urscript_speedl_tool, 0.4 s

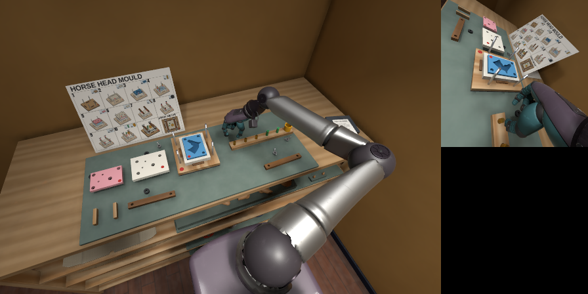R 51 647 584, 0 100 0, -95 0 30, 20, tips 15 22 124, 15 70 126, 6 43 74, -10 40 66, -21 39 59. Base. Camera 750, 0 78 62, 100 0 0

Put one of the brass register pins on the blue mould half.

speedl(in_tool([-0.004, -0.007, 0.045, 0.00, 0.00, 0.04]), a=5)
rq_move(222)
set_thumb([0.000, 0.005, 0.000])
set_index([0.000, -0.005, -0.002])
set_middle([0.000, 0.000, 0.000])
set_ring([0.000, 0.000, 0.000])
set_little([0.000, 0.000, 0.000])
set_base([0.000, 0.000, 0.000])
